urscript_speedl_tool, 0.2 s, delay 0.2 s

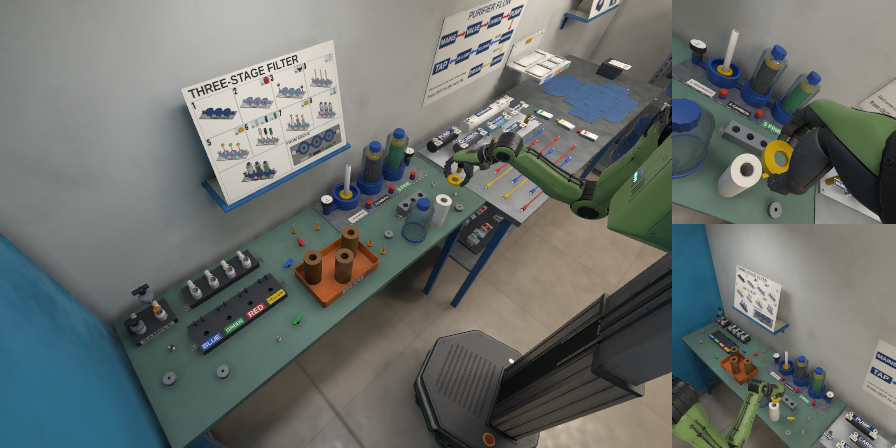R 444 795 882, -1 100 0, -59 0 81, 44, tips 15 17 124, 24 77 125, 6 77 125, -10 42 56. Base. Camera 1010, 3 77 64, 100 -3 0

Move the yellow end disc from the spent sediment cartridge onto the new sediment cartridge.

speedl(in_tool([0.043, 0.004, 0.148, 0.00, 0.01, -0.23]), a=5)
rq_move(176)
set_thumb([0.000, 0.000, 0.000])
set_index([0.000, 0.000, 0.000])
set_middle([0.000, 0.000, 0.000])
set_ring([0.000, 0.000, 0.000])
set_base([0.000, 0.000, 0.00])
